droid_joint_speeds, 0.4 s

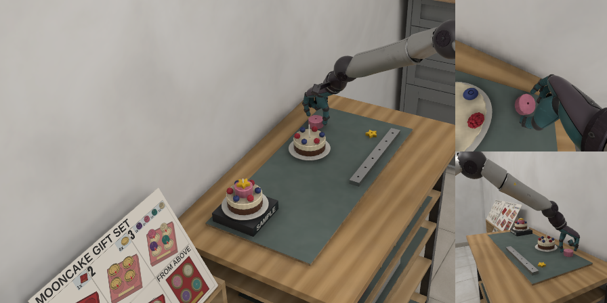R joints 14 72 24 51 -41 26 23, 803 -38 42, -1 0 -100, 100 -7 -1, 38, tips 15 10 124, 15 83 125, 6 44 74, -9 40 66, -21 39 60. Torso joints 698. Camera -394 1334 1191, 63 -52 -57, -68 -73 -8

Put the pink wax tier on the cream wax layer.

[0.00, 0.01, -0.01, 0.00, 0.00, -0.01, 0.00, 0.69, 0.003, 0.017, 0.000, 0.002, -0.019, 0.000, 0.000, 0.000, -0.003, 0.000, 0.000, 0.000, 0.000, 0.000, 0.000, 0.000]
